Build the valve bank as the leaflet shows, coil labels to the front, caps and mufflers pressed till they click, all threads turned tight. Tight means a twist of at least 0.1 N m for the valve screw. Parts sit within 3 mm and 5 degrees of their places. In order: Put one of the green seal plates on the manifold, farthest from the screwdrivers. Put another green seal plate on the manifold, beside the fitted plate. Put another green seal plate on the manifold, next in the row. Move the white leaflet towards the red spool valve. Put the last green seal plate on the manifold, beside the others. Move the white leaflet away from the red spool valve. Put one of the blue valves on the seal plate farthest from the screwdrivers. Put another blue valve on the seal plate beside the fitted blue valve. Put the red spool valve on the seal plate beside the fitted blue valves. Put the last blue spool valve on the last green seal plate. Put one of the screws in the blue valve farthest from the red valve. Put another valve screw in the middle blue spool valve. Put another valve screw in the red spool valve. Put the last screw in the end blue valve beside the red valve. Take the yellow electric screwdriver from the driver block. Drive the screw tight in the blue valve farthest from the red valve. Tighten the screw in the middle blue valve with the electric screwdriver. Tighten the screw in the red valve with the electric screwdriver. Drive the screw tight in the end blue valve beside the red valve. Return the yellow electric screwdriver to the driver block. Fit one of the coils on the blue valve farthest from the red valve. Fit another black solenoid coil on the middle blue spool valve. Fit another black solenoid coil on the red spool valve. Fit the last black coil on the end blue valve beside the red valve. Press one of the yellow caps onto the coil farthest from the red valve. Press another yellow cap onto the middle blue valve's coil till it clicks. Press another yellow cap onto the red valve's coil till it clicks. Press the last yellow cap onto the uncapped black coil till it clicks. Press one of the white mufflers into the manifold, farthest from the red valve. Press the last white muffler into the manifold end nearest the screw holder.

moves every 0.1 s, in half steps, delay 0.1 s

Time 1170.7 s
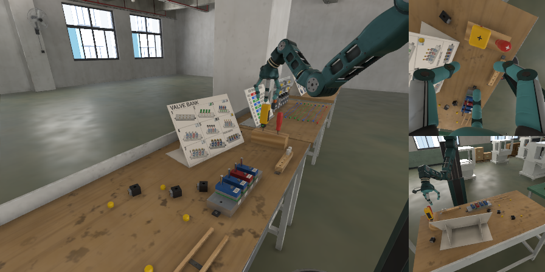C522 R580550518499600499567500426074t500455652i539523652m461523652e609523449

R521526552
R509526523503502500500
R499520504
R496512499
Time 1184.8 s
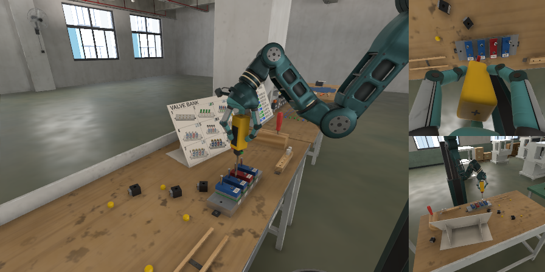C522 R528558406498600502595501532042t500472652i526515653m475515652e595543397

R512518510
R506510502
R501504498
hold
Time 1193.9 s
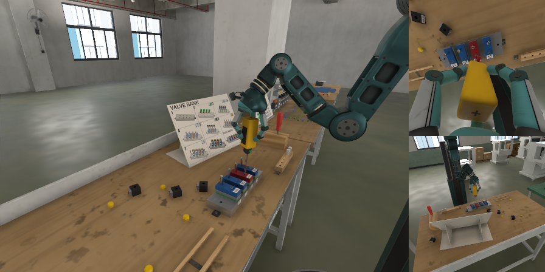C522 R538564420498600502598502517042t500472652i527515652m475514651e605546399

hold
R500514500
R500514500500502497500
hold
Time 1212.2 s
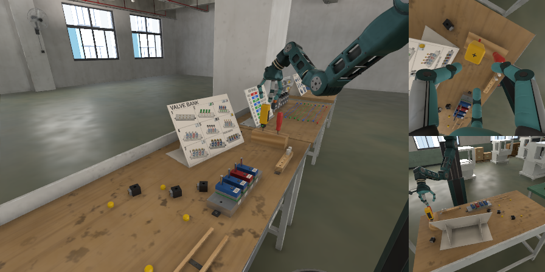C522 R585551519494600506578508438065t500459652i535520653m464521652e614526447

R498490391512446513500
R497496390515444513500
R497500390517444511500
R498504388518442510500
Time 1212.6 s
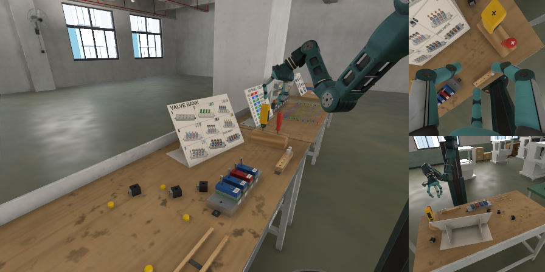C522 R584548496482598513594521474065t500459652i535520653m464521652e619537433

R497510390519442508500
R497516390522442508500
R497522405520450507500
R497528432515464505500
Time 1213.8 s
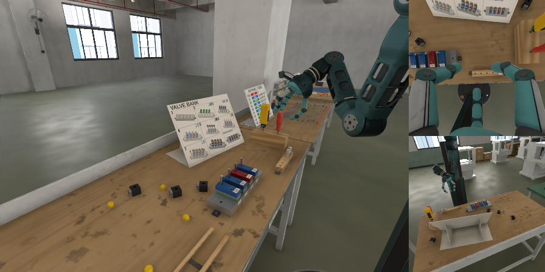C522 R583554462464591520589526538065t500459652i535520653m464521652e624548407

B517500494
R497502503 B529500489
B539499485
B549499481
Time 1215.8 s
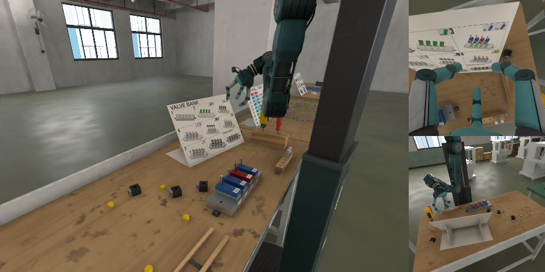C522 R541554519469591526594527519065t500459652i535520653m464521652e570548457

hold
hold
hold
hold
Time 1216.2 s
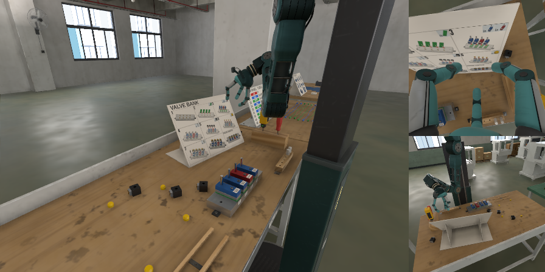C522 R540554520469591526595526519065t500459652i535520653m464521652e570548457

R487490486504496500500t500504500i496498500m504498500
R468484471507490499500t500505500i495497500
R441486449510480499500t500505500m504498500
R421492429512470495500i496498499m503498500
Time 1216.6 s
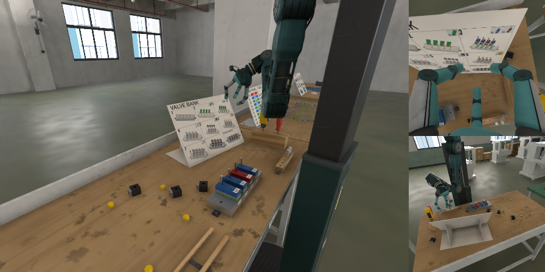C522 R536552515468591528593525525058t500463652i532518653m467519652e569548455

R415500418511464492500t500509498i489494496m511494497
R417504415510460494500t500502500i498499500m502499500
R420508417508458493500t500499501i503501501m499501501
R423512416507456492500
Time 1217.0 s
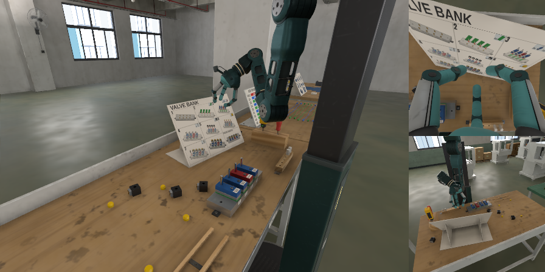C522 R518552498465590527584517551045t500468652i526515651m473515651e566549447

R424516414504454493500
R427518409504454493500
R431520407502454492500
R435524402500454491500
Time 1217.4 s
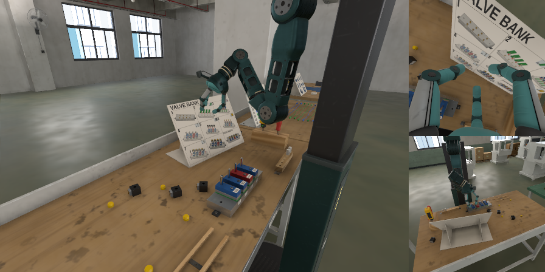C522 R502556478464591519564509577052t500465653i530517652m470517653e565549444

R442526403500454491500
R445530401500452491500
R451534399500452488500
R453538399501454487500
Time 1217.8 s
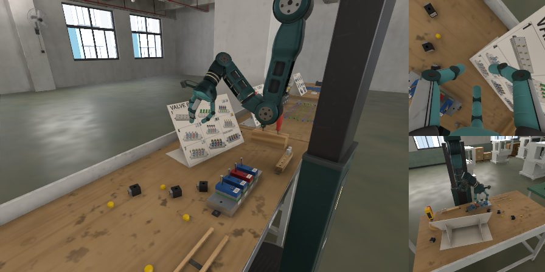C522 R489562457467594508535504594052t500465653i530517652m470517653e561549443

R458542399501454487500
R462546399501454487500
R466552401503454483500
R468560402504452481500
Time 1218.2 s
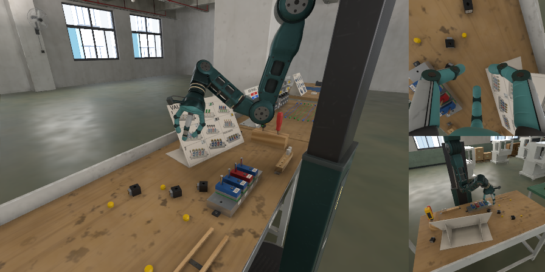C522 R481571435476597501502500600052t500465653i530517652m470517653e553548442

R471568408504452477500
R473576416505454475500
R478588428505460478500
R483596445503468483500
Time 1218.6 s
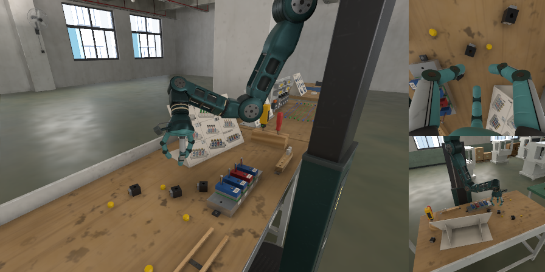C522 R476587416493600500468498595052t500465653i530517652m470517653e540545438

R491584467499482490500
R496564486497492496500
R499542497
R500524500499500502500
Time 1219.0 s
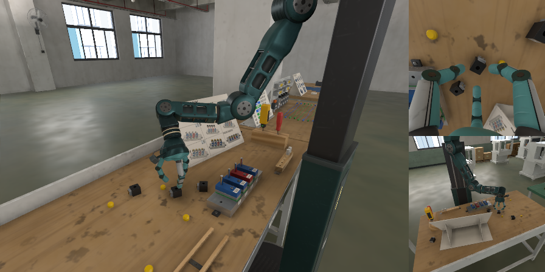C522 R474603409501600500456500590052t500465653i530517652m470517653e532541434

hold
R502504501
R500500500
hold
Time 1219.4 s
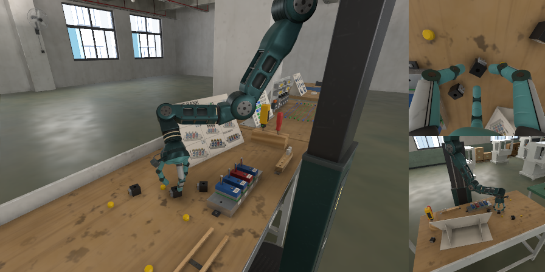C522 R474606409500600500456500590052t500465653i530517652m470517653e532541434

hold
R499510502
R496520503
R496526503
R499526502
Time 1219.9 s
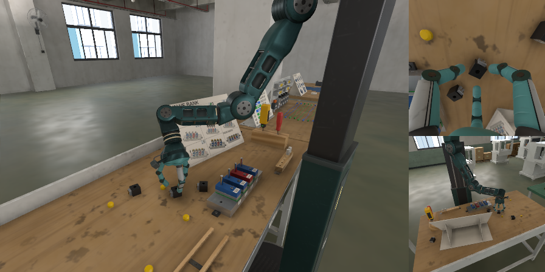C522 R474608409500600500456500590052t500465653i530517652m470517653e531541434

R500522500
R500514500
R500508500
R500502500
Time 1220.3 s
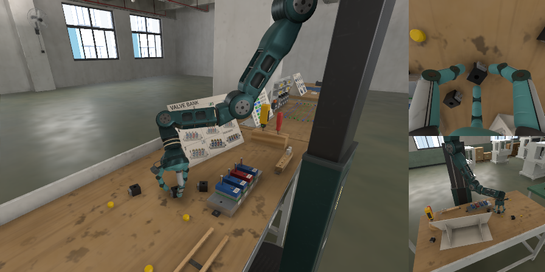C522 R474612410500600500456500590052t500465653i530517652m470517653e530540434

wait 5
R502500501
hold
hold
hold
Rt500506500i496498500m505497500
hold
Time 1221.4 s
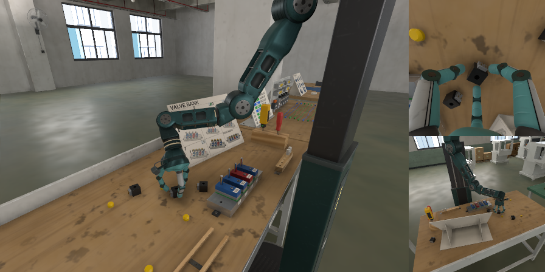C522 R474613410500600500456500590052t500465653i530517652m470517653e530541434

Rt500506500i496498500m505497500
Rt500506500i496498500m505497500
Rt500506500i496498500m505497500
Rt500506500i496498500m505497500
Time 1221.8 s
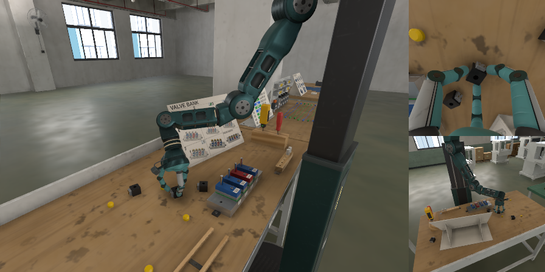C522 R474613410500600500456500590038t500474653i525515652m477514653e530541434

Rt500501500i499499500m502499500
Rt500506498i493496498m507496497
Rt500510495i487493494m513493493
Rt500514494i482490492m517490491
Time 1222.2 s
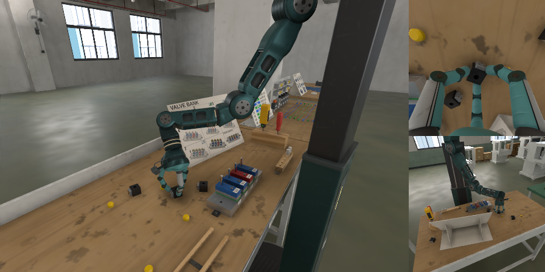C522 R474613410500600500456500590034t500476653i524514653m479512653e530541434

Rt500513494i483490492
Rt500510496i486492494m513493494
Rt500508497i488493495m511494496
hold
Rm511494495
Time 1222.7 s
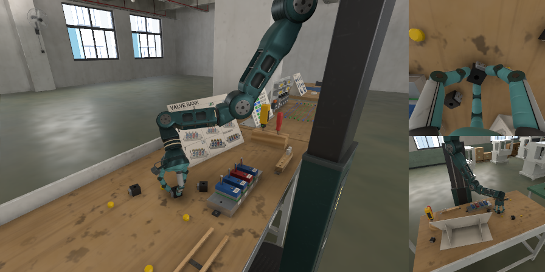C522 R474613410500600500456500590032t500477652i524514652m479512652e530541434

hold
hold
R500488500
R502466501
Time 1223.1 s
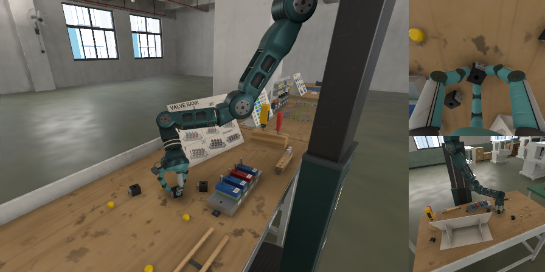C522 R474612410500600500456500590032t500477652i524514652m479512652e530541434

R512438500500508500500
R527410497502522501500
R547400494502540501500t500510496i486492494m513494494
R569408491500558500500t500511495i485491493m514493493
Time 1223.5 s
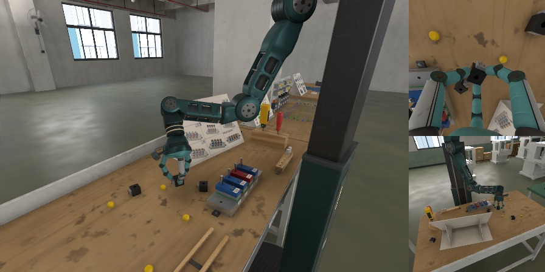C522 R477597409499600500467499594032t500477652i524514652m480512652e536543435

R589422488500572500500t500512494i483490492m516492492
R602438486500582500500m516492493
R610458483500588500500t500512495m516492493
R614478484501590503500m516492493
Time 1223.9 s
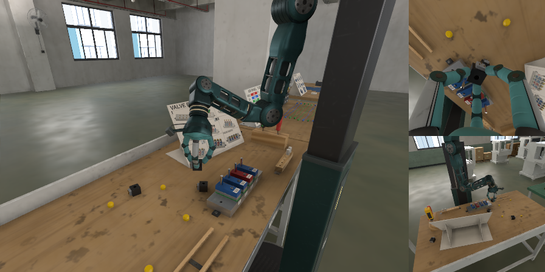C522 R497582407499600501521499598032t500478652i524514652m480512652e557549437

R599498486501576503500m516492492
R567518491499550502500m516492492
R537528495497526501500m516492492
R513526498m516493493
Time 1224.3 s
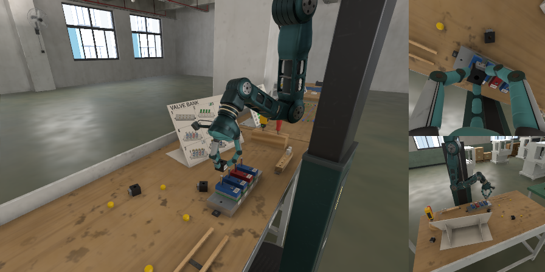C522 R515583404498600502564500577032t500478652i524514652m480512652e580548446

R500518500500502500500m516493493
Rm516493492
Rm516493492
Rm516493492
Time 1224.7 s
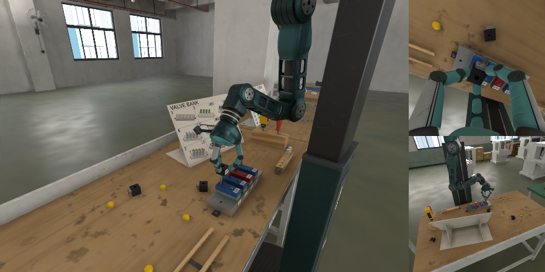C522 R515586404497600502565500576032t500478652i524514652m480512652e583548448

Rm516493493
Rm516493493
R500500500m516493493
Rm516493493
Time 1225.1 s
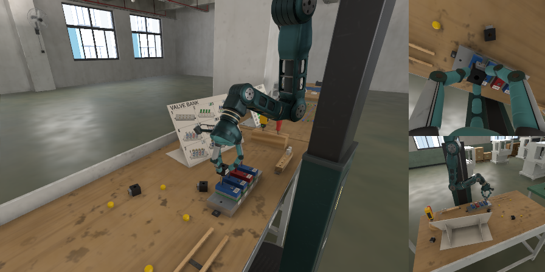C522 R515586404497600502565500576032t500478652i524514652m480512652e583548448

Rm516493492
Ri483490491m516493492
Rm516493492
Ri483490492m516493493
R497502501501502498500m516493493
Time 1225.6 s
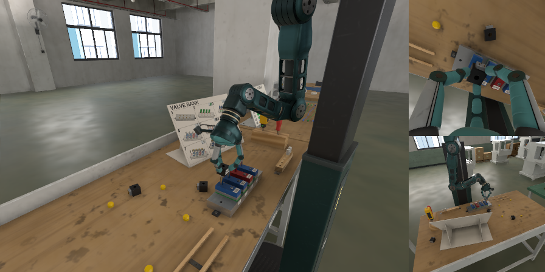C522 R516586404497600502565500576032t500478652i523513652m480512652e583548448

R497504501m516493493
R498508499498502499500m516493493
R500510500m516494493
R500510500500500500500m516494493
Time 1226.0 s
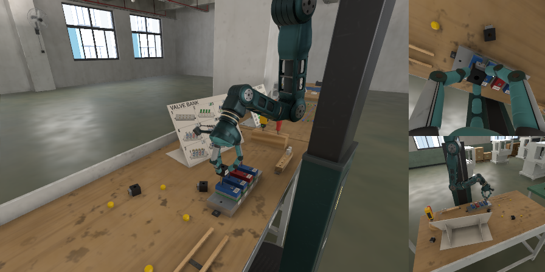C522 R515587404498600502566500575032t500478652i523513652m480512652e583548448

R502510501m516494493
R500510500m516494493
R500510500m517494493
R502514501m517494493
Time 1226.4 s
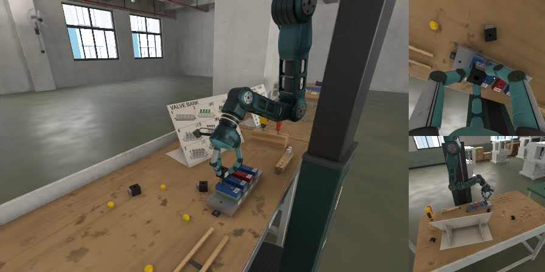C522 R515589404498600502566500575032t500478652i523513652m480512652e583547448

R502512501m517494493
R502510501m517494493
R502510501m517494493
R502510501m517494493
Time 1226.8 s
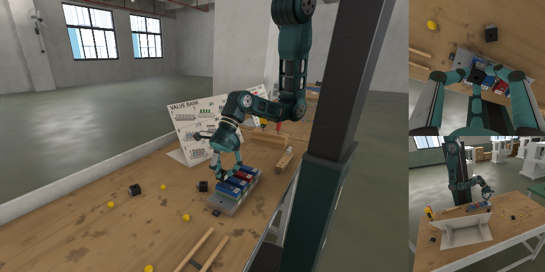C522 R515591404498600502566500575032t500478652i523513652m480512652e584547448

R502512501m517494493
R502512501m517494493
R502510501m517494493
R502510501m517494493
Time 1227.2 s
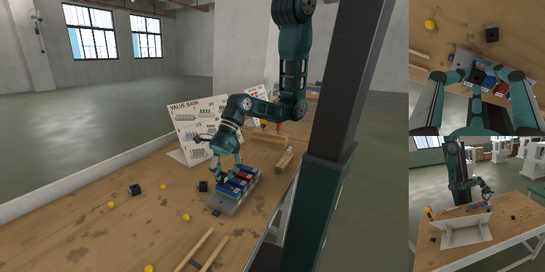C522 R515594404498600502566500575032t500478652i523513652m480512652e584547449

R502510501m517494493
R502512501m517494493
R502512501m517494493
R502510501m517494493
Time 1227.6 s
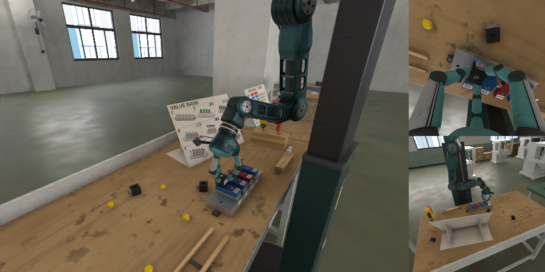C522 R515596404498600502566500575032t500478652i523513652m480512652e585547449

R502508501m517494493
Rm517494493
Rt501511496m517494493
Rm517494493
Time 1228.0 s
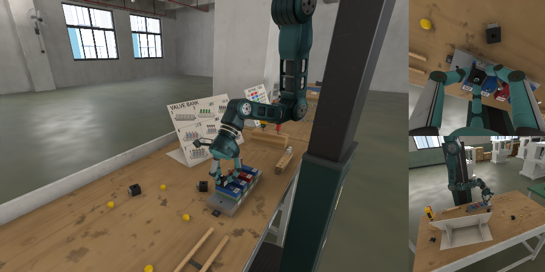C522 R515597404498600502566500575032t500478652i523513652m480512652e585547449

Ri483490492m517495493
Rm517495493
Rm517495493
R500500500m517495493
Rm517495493
Rm517495493
Rm517495493
Rm517495493
R500500500m517495493
Rm517495493
Rm517495493
Rt500508497i488493495m512496495
Rt500502499i496498499m504499499
Rt500499500i501500500m499500500
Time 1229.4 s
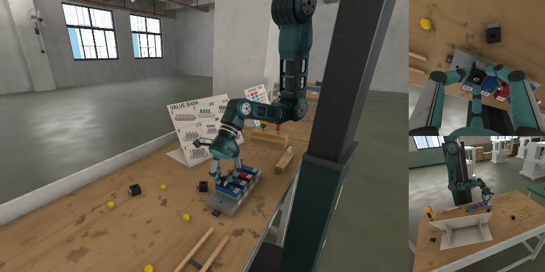C522 R515597404499600502566500575032t500477652i523514652m480512652e585547449

Rt500499500m499501500
Rt500498500i501501500m499501500
Rt500498500i502501500m498501500
Rt500494500i504502500m495503500
Ri504503500
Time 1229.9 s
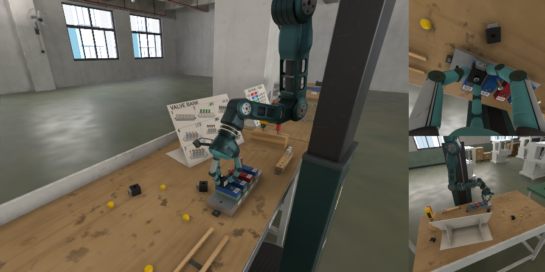C522 R515597404499600502566500575039t500474652i526515652m477513652e585547449

Rt500496500i502501500
Ri499500500
R500494500i498499500
R501476503500502500500
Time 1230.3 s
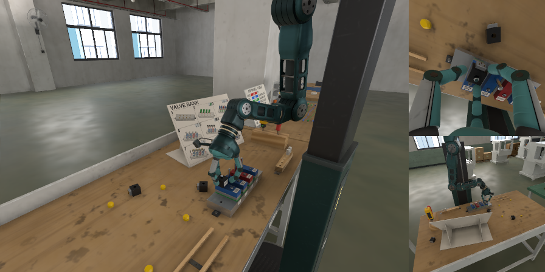C522 R515597404499600502566500575047t500469652i528516652m473516652e585547449

R504458514499506497500
R506444551500524491500
R508440589502540485500
R511446607504544484500
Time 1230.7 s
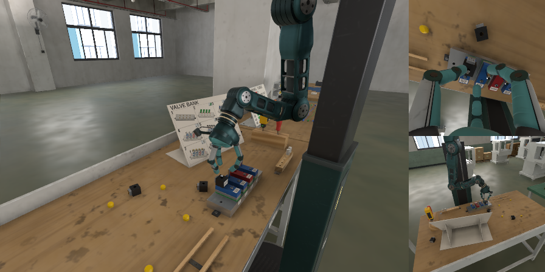C522 R516588412503600501575497567046t500469652i527516652m473516652e586547447

R514452615506544485500
R513458617506548485500
R514464620505550487500
R515468621506548490500
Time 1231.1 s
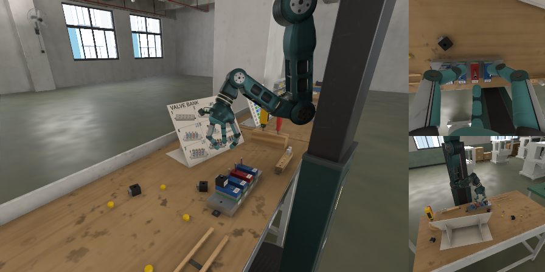C522 R519577436514599500592487537046t500469652i527516652m473516652e587547439

R519468623507548492500
R524470621508546493500
R527470620509544496500
R532470619512542500500
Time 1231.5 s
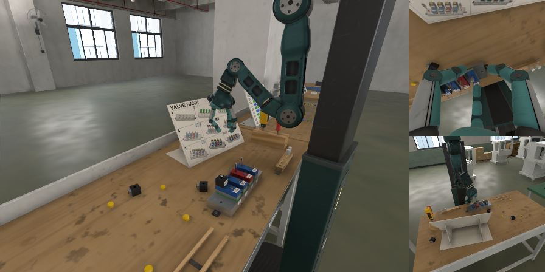C522 R524571462518598498598482503046t500469652i527516652m473516652e577549434

R538470617512542502500
R542472617513540505500
R542472617512540507500
R545474617512538511500
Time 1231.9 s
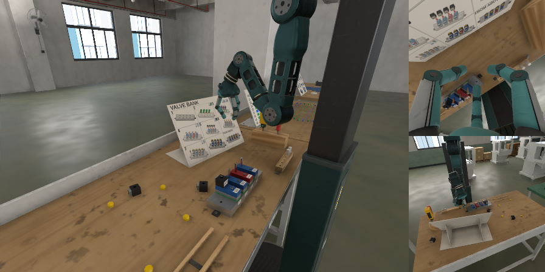C522 R532565486514599500595487472046t500469652i527516652m473516652e568549439

R548474616513538514500
R551478613512536516500
R556480613512534516500
R560486611512532516500
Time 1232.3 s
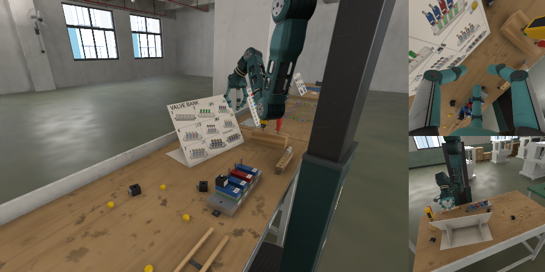C522 R542559511503600504584500446046t500469652i527516652m473516652e565548451

R561496609512526516500
R554518608510518510500
R549540605509510505500
R535564597504502500500
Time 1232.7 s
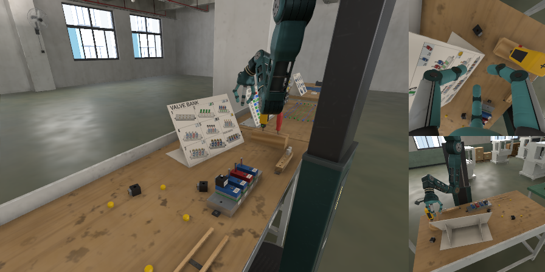C522 R554561534495599511573511433046t500469652i527516652m473516652e568546463

R521584585500492496500
R508602573495484493500
R500612562490480492500
R492616548488480493500
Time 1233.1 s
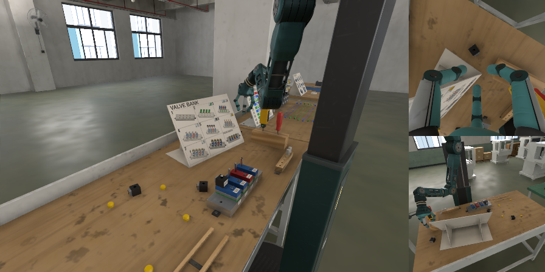C522 R558580551497600507578507438046t500469652i527516652m473516652e570543472

R487614536488482493500
R487594523493492496500
R490568513498502499500
R494544506
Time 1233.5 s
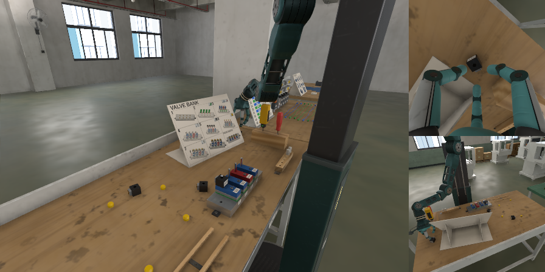C522 R557601558500600498583499445046t500469652i527516652m473516652e569538483

R497524501
R498510499
R500504500
R500502500
